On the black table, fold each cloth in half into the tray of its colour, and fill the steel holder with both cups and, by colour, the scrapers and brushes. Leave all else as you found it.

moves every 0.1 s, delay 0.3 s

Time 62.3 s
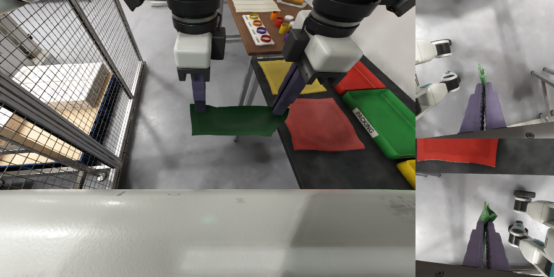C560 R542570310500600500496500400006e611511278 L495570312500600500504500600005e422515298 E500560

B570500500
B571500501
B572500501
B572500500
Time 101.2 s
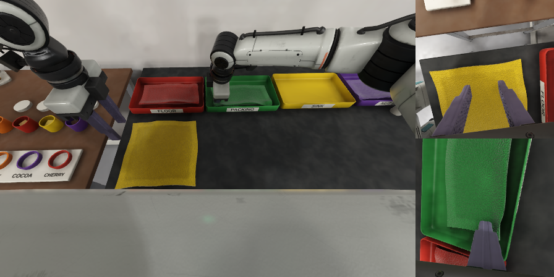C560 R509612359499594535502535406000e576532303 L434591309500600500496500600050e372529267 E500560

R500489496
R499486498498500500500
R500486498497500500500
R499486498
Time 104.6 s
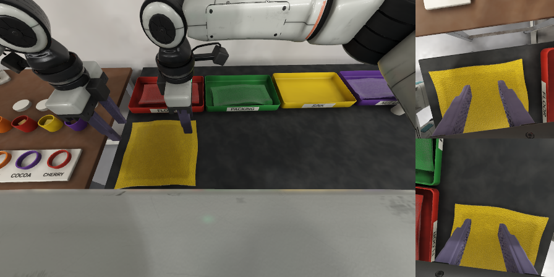C560 R484592314500600502504502400050e559521304 L434592308500600500496500600050e372529267 E500560

R500525491 L501525492
R501524494 L501523494
R500521496 L500521496
R500519498 L500520498
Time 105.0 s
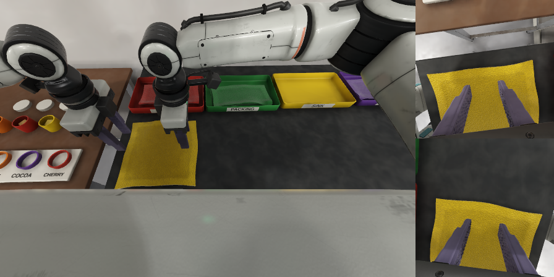C560 R482603306500600500504500400050e556527305 L434603304500600500496500600050e371533265 E500560

R500517500 L500517499
R500515500 L500515499
R500512500 L500512500
R500509500 L500509501
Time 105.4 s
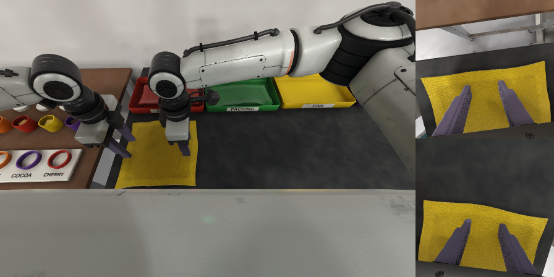C560 R482611305500600500504500400050e556531305 L434611303500600500496500600050e371536264 E500560

R500507500 L500506500
R500505500 L500505500
hold
R500502500
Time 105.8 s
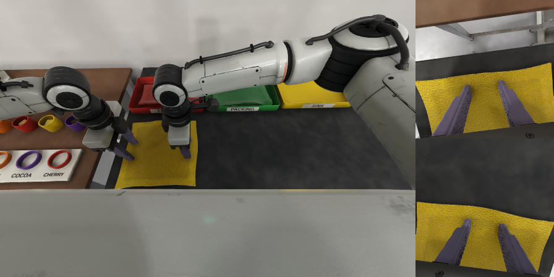C560 R482616305500600500504500400050e556534305 L434616303500600500496500600050e371538265 E500560

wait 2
R500502500500500500490 L500501500500500500490
R500502500500500500490 L500501500500500500490
R500502500500500500490 L500501500500500500490
hold
L500501500500500499490
R501502500500500500490 L500501500500500499490
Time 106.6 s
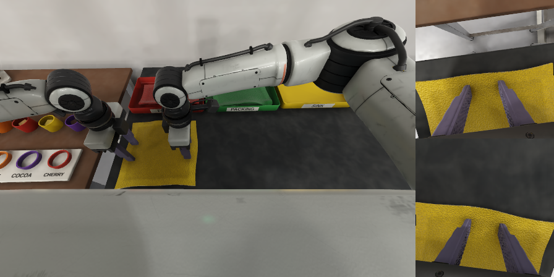C560 R482616305500600500504500400050e555534305 L434616303500600500496500600049e371538265 E500560

R501502500500500500490 L500501500500500500490
R501502500499500500490 L499501500500500500490
R501502500499500500490 L499501500500500500490
R501502500500500499490 L500501500499500500490
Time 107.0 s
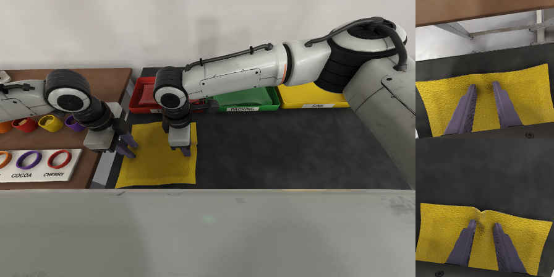C560 R482616305500600501504501400032e556534305 L434616303500600500496500600031e371538264 E500560

R501502500500500499490
R501502500500500500493 L499501500500500500490
R501502499500500500493 L499501500500500500490
R501502499 L499501500500500501494
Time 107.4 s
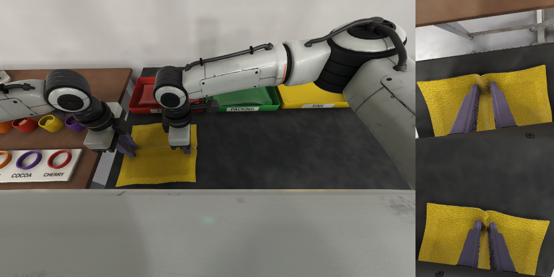C560 R482616305500600500504500400014e556534305 L434616303500600500496500600021e371538265 E500560

L499501500500500501494
L500501500500500500494
hold
L499501500500500500495
